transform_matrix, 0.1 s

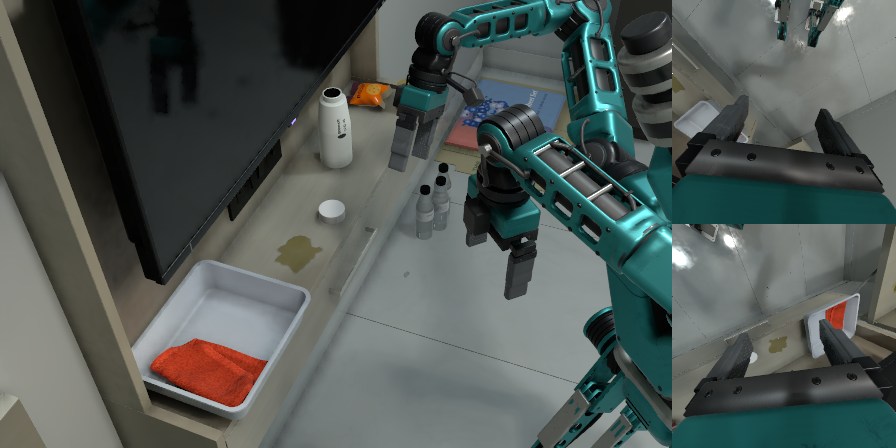R 307 -403 1073, 35 24 -91, 68 59 42, 94. L 341 -63 1157, 0 0 -100, 0 100 0, 94. Camera 766 567 1946, -23 -69 -69, -93 36 -5
right matrix: -0.639 0.685 0.350 0.307 0.768 0.595 0.239 -0.403 -0.045 0.422 -0.906 1.073; gripper: 0.094
left matrix: -1.000 0.000 0.000 0.341 0.000 1.000 -0.001 -0.063 0.000 -0.001 -1.000 1.157; gripper: 0.094

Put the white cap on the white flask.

right matrix: -0.417 0.780 0.466 0.312 0.909 0.350 0.228 -0.418 0.014 0.519 -0.855 1.049
left matrix: -1.000 0.000 0.000 0.341 0.000 1.000 0.000 -0.063 0.000 0.000 -1.000 1.157
